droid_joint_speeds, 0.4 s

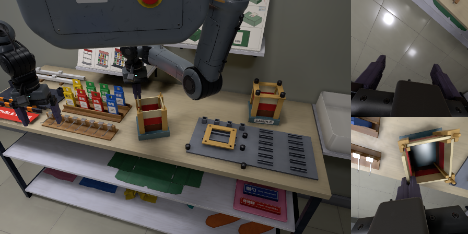R joints 2 -6 -28 90 -42 -97 66, 358 13 989, 0 0 -100, 7 -100 0, 5. L joints 47 82 -104 139 -49 -43 130, 150 320 1050, 0 0 -100, 0 -100 0, 94. Torso joints 687. Base. Camera -544 -45 1555, 79 -9 -61, -12 -99 -1

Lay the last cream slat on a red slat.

[0.04, 0.05, -0.06, -0.09, 0.03, 0.10, 0.03, 1.00, 0.00, 0.00, 0.00, 0.00, 0.00, 0.00, 0.00, 0.00, 0.000, 0.000, 0.000, 0.000]
